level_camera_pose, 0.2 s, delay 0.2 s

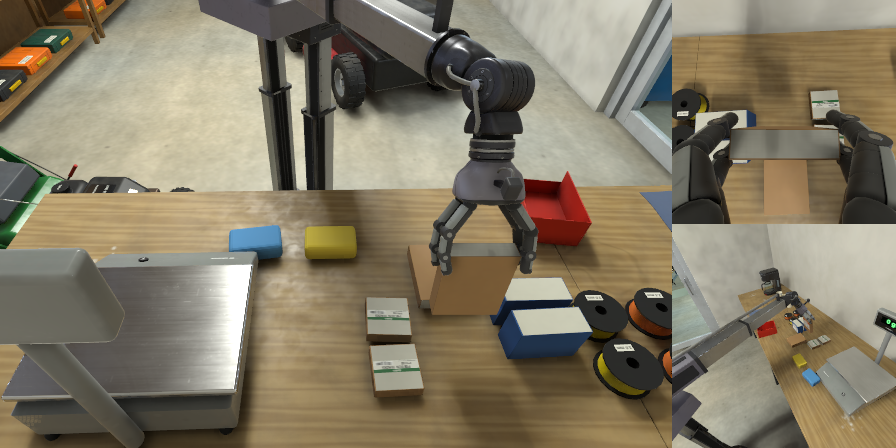R 222 466 395, 1 87 -50, -100 0 -2, 99, tips 18 -59 148, 18 56 148, -18 61 148, -18 -61 148. Camera 670, 1 71 71, 100 -1 0
R556617349501587450400500498099t500500500i500500500m500500500r500500500

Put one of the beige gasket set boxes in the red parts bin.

R556615359503584447400502498098i500498501m500493501r500507501
